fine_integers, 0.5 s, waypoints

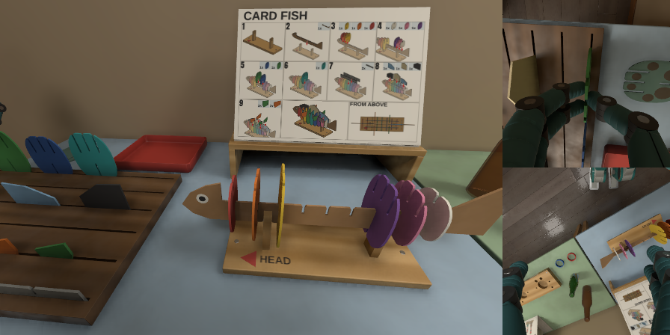R 316 -196 485, 0 0 -100, 0 100 0, 126, tips 0 -75 146, 12 74 147, -12 74 147. L 241 781 113, -6 -3 -100, 89 46 -6, 0, tips 0 8 145, 12 -7 147, -12 -7 147. Base. Head 32 32. Camera 184 47 282, 72 44 -53, 52 -85 0
31629,-19581,48465,18,31375,-21,12610,0,-7489,14559,1151,7363,14674,-1152,7363,14674,24110,78137,11308,-16185,-26494,799,0,0,797,14547,1152,-744,14651,-1152,-723,14681,0,0,0,5523,5596

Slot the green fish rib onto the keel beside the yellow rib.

31625,-19624,48417,7,31415,9,12610,0,-7487,14560,1152,7360,14675,-1151,7360,14675,24312,77623,20243,-16182,-26503,784,0,0,-726,13823,1151,323,14149,-1151,488,14156,2,12,2,5502,5584
